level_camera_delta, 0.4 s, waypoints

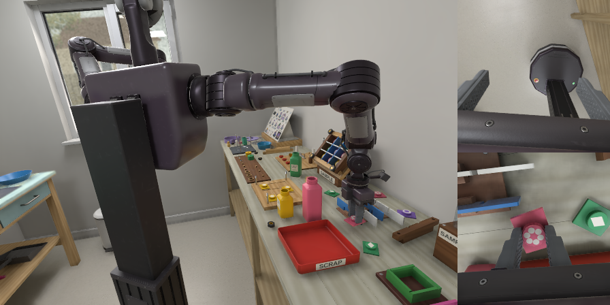R 394 494 700, 0 100 0, 9 0 -100, 28. L -316 146 1151, 0 100 0, 92 0 -38, 110. Base. Camera 552, -3 30 95, 99 10 0

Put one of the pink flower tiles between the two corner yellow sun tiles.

R497451596500475501496 L500500501500500500500 B500500500
